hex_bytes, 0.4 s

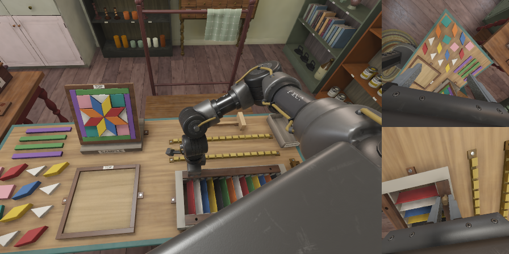R 26 715 314, 0 100 0, -8 0 100, 17. L -683 372 207, 1 100 -1, -56 2 83, 110. Camera 803, 2 80 60, 100 -3 0

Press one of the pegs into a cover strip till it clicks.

7FC7F88E5800800800FFF800800800800800800000
